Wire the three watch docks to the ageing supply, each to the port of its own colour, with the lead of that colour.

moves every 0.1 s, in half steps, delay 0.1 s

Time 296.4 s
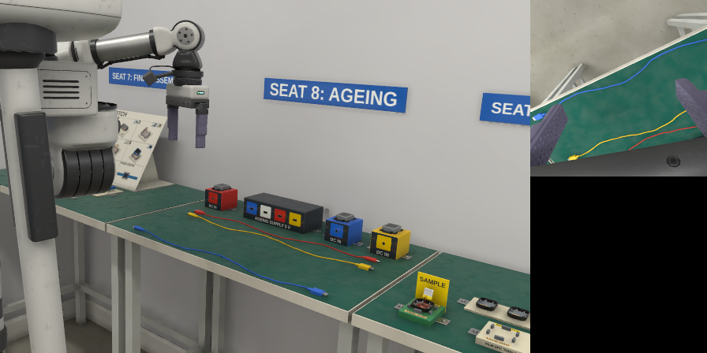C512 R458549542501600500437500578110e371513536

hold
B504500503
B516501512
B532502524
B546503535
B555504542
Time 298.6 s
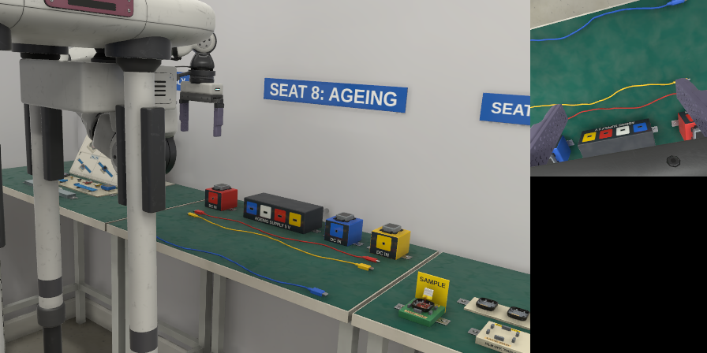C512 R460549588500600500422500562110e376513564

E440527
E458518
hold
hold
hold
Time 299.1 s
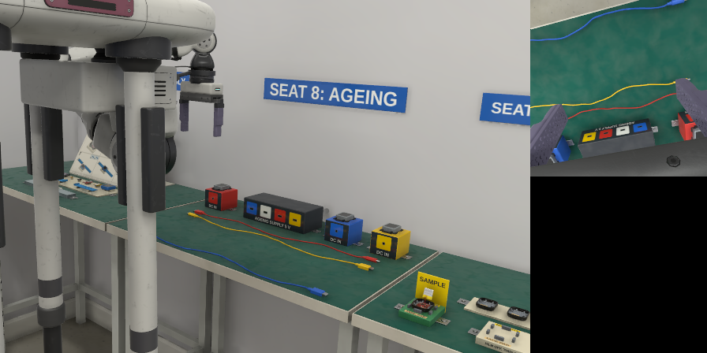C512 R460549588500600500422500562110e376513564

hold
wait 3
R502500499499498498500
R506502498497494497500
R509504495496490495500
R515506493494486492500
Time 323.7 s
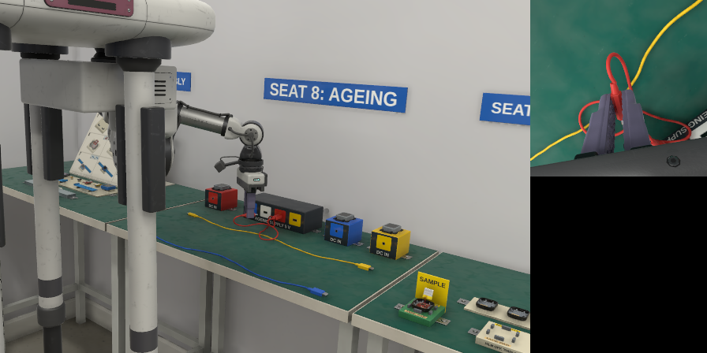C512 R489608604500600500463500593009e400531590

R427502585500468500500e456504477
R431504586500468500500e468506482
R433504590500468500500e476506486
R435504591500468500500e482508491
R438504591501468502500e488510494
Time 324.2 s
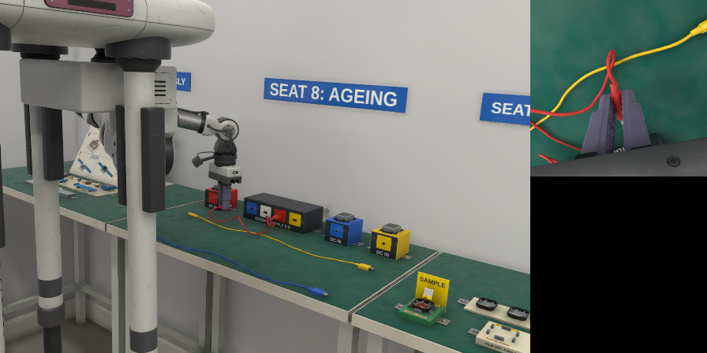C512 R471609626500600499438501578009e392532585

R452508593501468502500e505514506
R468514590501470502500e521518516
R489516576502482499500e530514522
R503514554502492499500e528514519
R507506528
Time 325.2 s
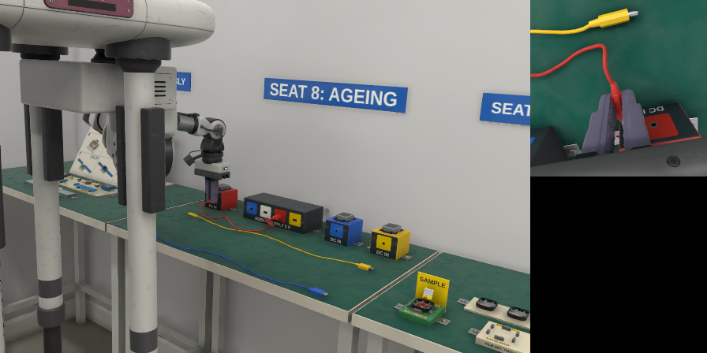C512 R462612649500600500421500562009e397537589

R474504526500502503500
R480506523500502503500
R490504516
R499502508
R502500506
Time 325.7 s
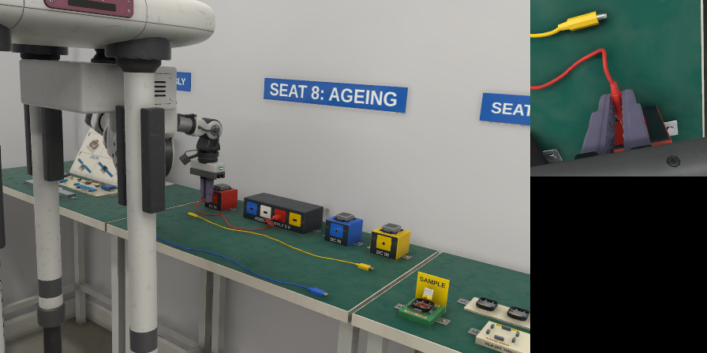C512 R458614655498600499422499563009e399539590

R504500505
R505500506
R508500509
R510500512
R511500514
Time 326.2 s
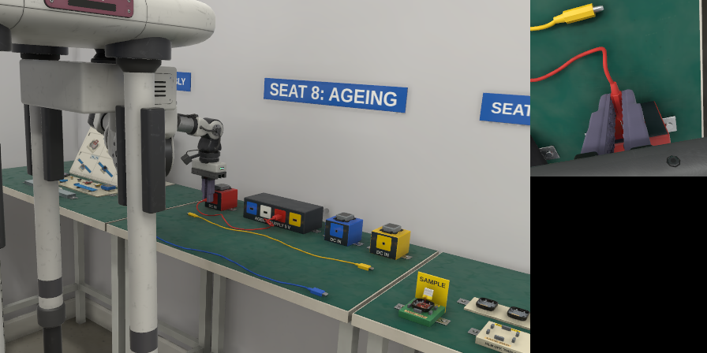C512 R459614656498600499422499563009e401539591

R514500514
R514500514
hold
hold
R504500502
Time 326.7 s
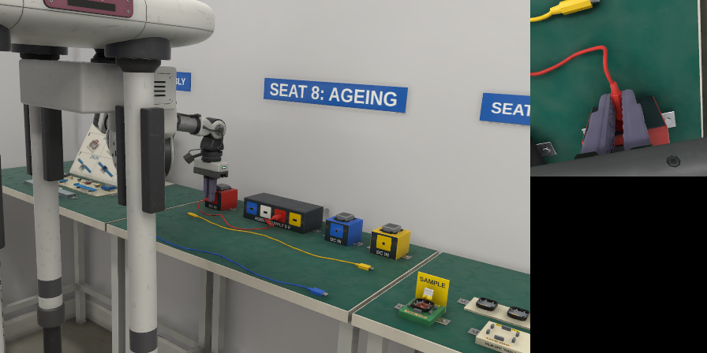C512 R460613658497600498422499562009e403540592

R500500497e491492495
R499500496
hold
hold
R500500497500500500515
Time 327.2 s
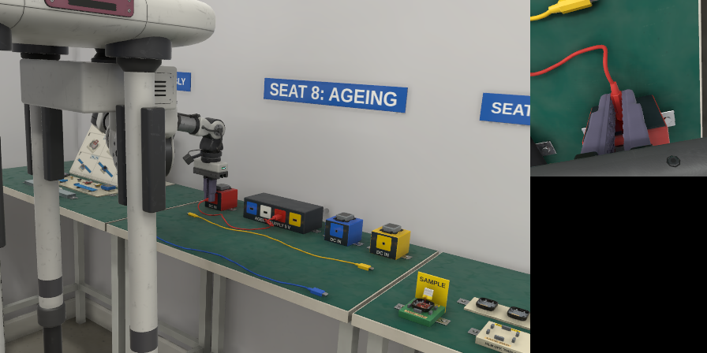C512 R460614658498600500422498562009e402539592

hold
hold
R499500496497500500500
hold
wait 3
R497468497500504500500
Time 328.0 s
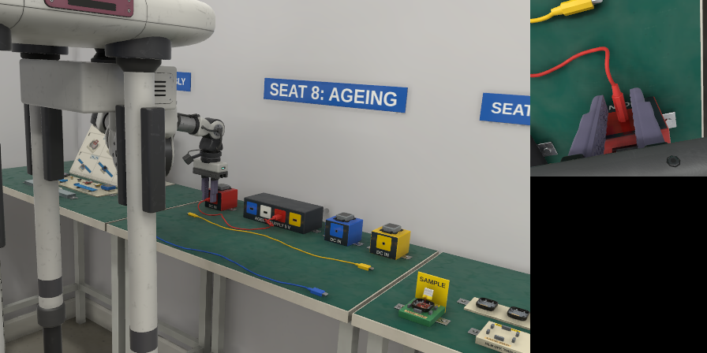C512 R460614657498600499422499562024e401539592

R498436491500508500500
R510416477500518500500e492450486
R530422458500526500505
R552448437500532500500
R569480424500532500500
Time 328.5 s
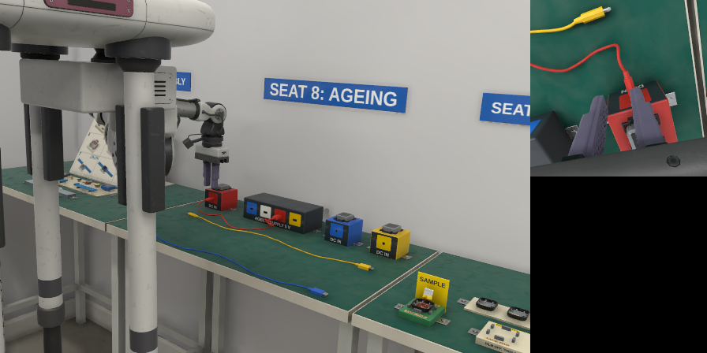C512 R463597651498600500431499573024e400529589

R578498419500532500500e514488504
R580500418500532500500e522488508
R580500418497534500500e526492510
R580500418497534500500e531496513
R580500418499532498500e538496515
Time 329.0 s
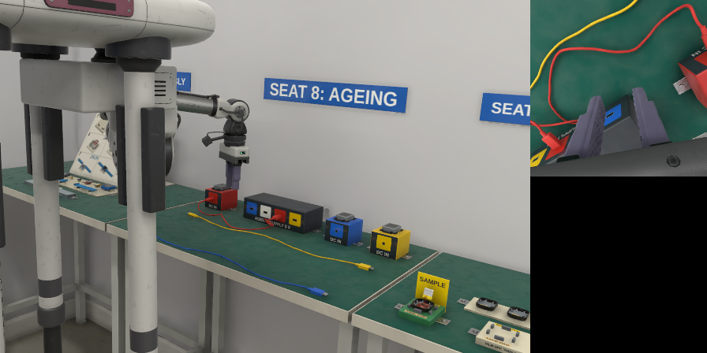C512 R483596631498600500456499590029e405527591

R582500416499532498500e542500517
R580502418499532498500e551500518
R580502418500532500500e556500519
R580500418500532500500e561498518
R580500418499532498500e568502517
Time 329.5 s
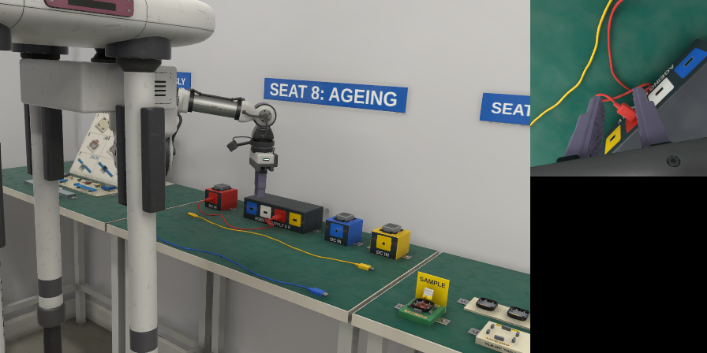C512 R504596609498600501483499599029e418527596

R578500419499532498500e571502515
R578500419500532500500e577502513
R580500418500532500500e583504510
R580500418499532498500e589504505
R580500418499532498500e591504501
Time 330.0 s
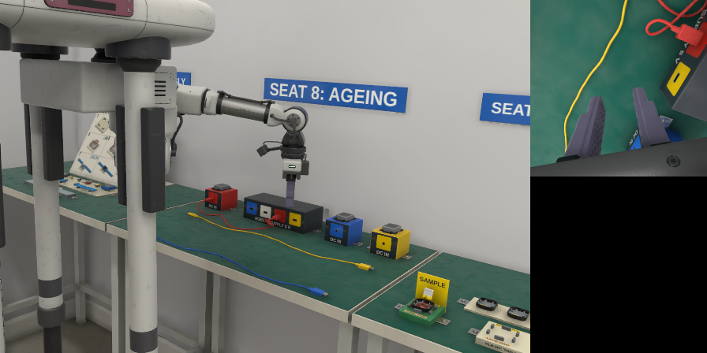C512 R525596588499600501512500599029e439527598

R580502418499532498500e593506497
R580506418499534498500e595512493
R578512419499534498500e597512486
R578516419500532500500e596514482
R577522420502532499500e596518476
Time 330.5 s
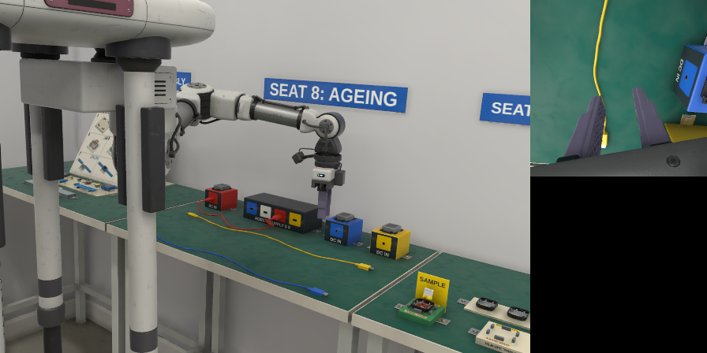C512 R546598567499600500541500591029e464530596

R575528421500532497500e591522473
R572532427499530498500e586524469
R559528440499520498500
R543524455500512500500
R522514477
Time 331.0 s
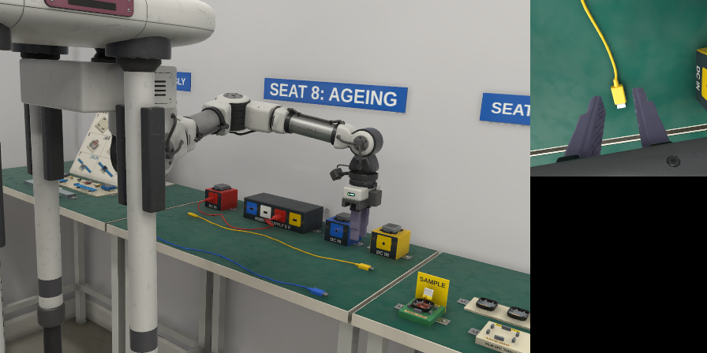C512 R563605549500600500561500579029e485535589

R508504491
R500500500
R500500500499500498500
hold
R498502501
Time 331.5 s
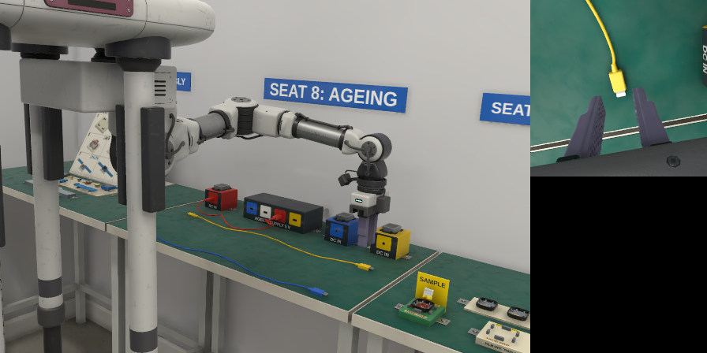C512 R565606547500600500562500578029e486536588

R497518500
R497536500
R500548500e503516500
R500550500e503516500
R500544500
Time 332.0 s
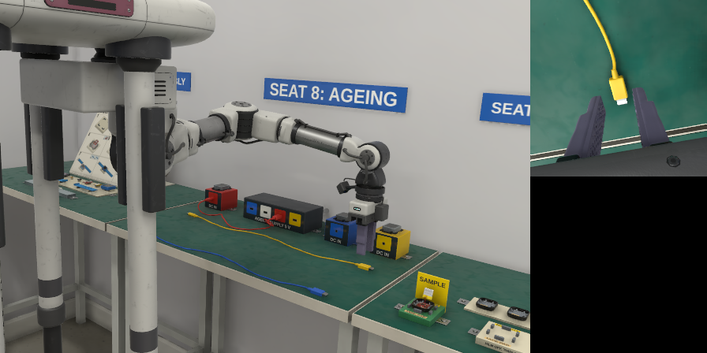C512 R565614547500600500562500578029e486540588

R500536500
R500526500
R500518500
hold
hold
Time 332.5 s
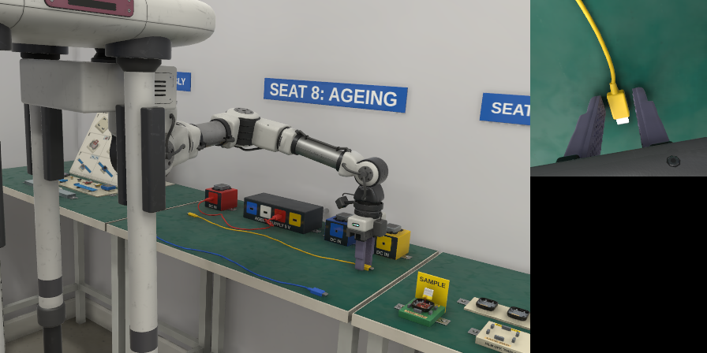C512 R565621547500600500562500578029e487543588

R500502500500498500471
hold
hold
hold
hold
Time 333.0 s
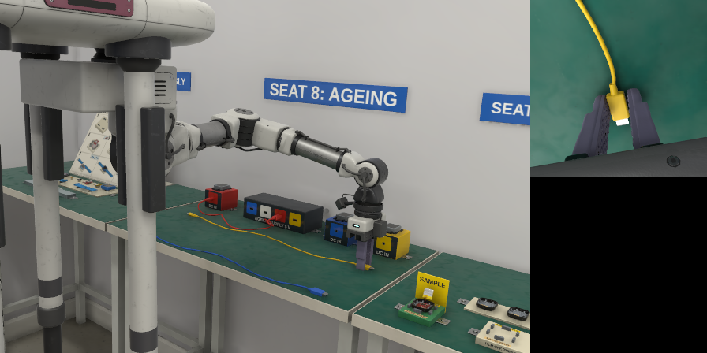C512 R565621547500600500562500579016e487543588

hold
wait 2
R499476498500494500500
R499450498500486500500
R500428500500476500500e496462498
R498424501498468501500e493456498
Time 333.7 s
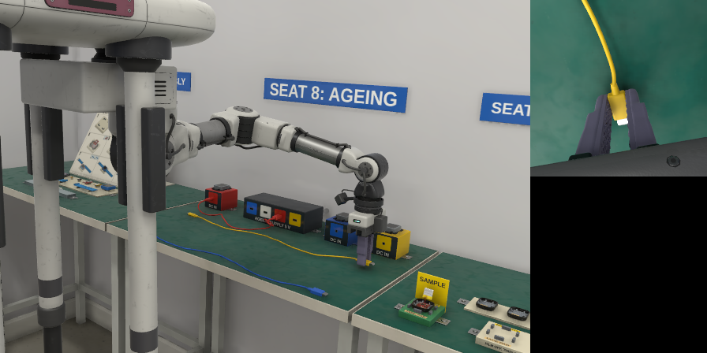C512 R565615547500600500556500583016e486539588

R494422505498462501500e489454499
R484428515500462500500e475454504
R468446531500462500500
R455468546500462500500
R447488553498462501500
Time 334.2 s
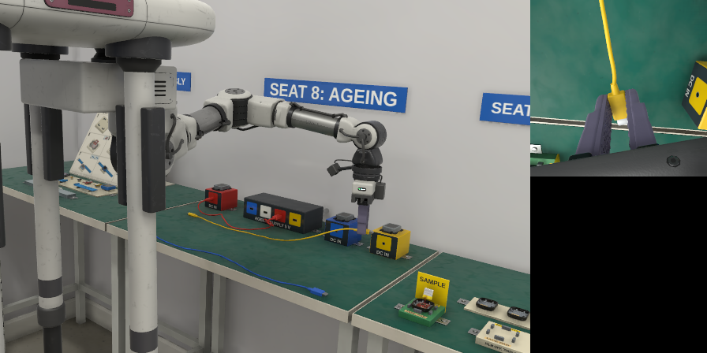C512 R559597553501600500523500597016e477529591

R446498557498462501500e432488524
R444502558500462503500e434486520
R444502558501462502500e434488517
R444502555500462500500e433492516
R443504556500462500500e430492512
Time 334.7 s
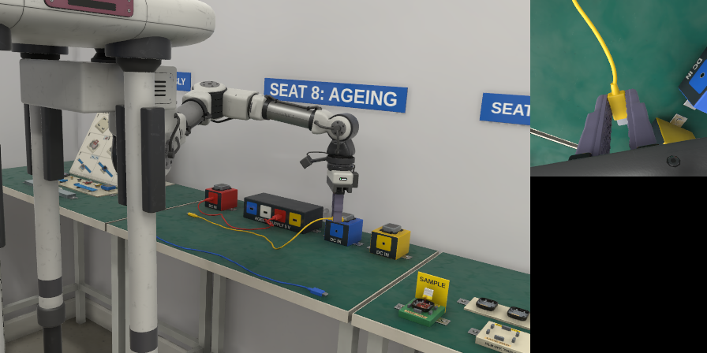C512 R546597566500600500492500600016e460527596

R443504556498462501500e431492510
R444502558498462501500
R444502558501462502500
R444502558501462502500
R446504557500462500500e438494499
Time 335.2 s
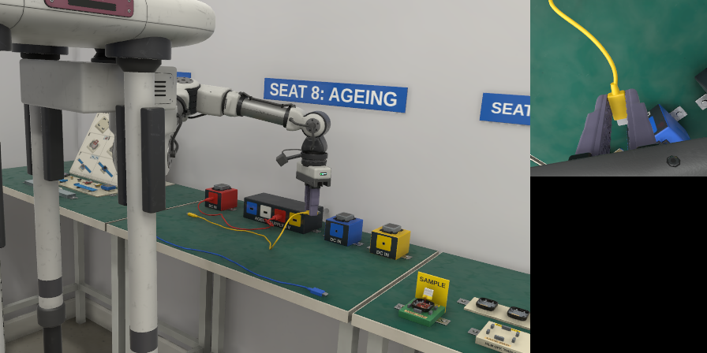C512 R531598581500600500459500591016e442525598

R447508558500462500500e441494496
R455520559500462500500e452502498
R466532560500462500500e464512500
R481544556500464500500e485520504
R493552549500466500500e499524506
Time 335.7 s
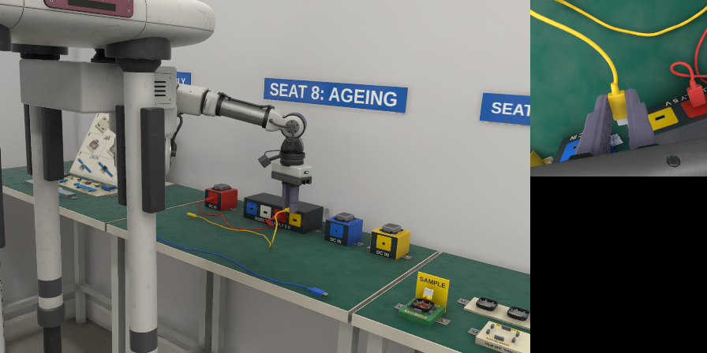C512 R520603596500600500430500572016e431527598

R503550539500478500500
R508542529
R507524515500498500500
hold
R500500500
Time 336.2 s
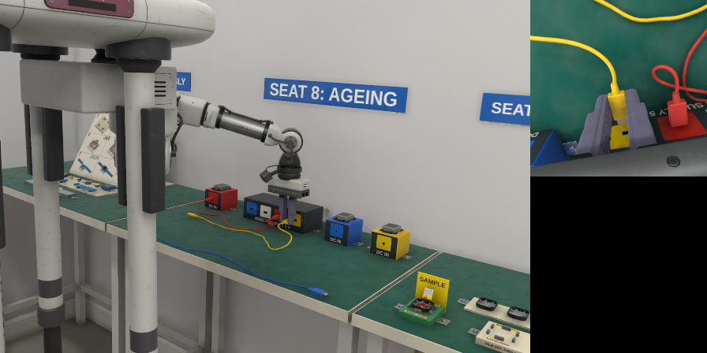C512 R520613603500600500421500562016e433532599

hold
hold
hold
R502502506501500502500
R504504512501502502500
